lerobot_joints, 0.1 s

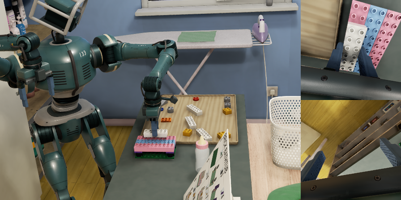R joints -31 139 51 93 130 -94 18, 433 -250 325, 1 0 -100, -35 94 -1, 110. L joints 98 34 -104 85 -83 82 100, 523 175 84, 0 0 -100, 77 -64 0, 30. Torso joints 368. Base. Camera 1961 -648 945, -80 45 -40, 52 85 -7
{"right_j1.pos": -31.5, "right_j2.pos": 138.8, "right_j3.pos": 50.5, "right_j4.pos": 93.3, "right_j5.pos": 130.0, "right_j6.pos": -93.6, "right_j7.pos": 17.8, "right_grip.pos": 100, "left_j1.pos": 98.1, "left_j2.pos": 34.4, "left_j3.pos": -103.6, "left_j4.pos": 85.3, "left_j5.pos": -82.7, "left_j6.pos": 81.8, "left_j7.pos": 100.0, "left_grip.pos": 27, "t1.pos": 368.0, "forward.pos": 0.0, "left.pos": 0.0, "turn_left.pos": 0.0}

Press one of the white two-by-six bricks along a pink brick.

{"right_j1.pos": -31.5, "right_j2.pos": 138.8, "right_j3.pos": 50.5, "right_j4.pos": 93.3, "right_j5.pos": 130.0, "right_j6.pos": -93.6, "right_j7.pos": 17.8, "right_grip.pos": 100, "left_j1.pos": 97.8, "left_j2.pos": 34.8, "left_j3.pos": -103.9, "left_j4.pos": 85.9, "left_j5.pos": -83.5, "left_j6.pos": 81.0, "left_j7.pos": 100.2, "left_grip.pos": 17, "t1.pos": 368.0, "forward.pos": 0.0, "left.pos": 0.0, "turn_left.pos": 0.0}
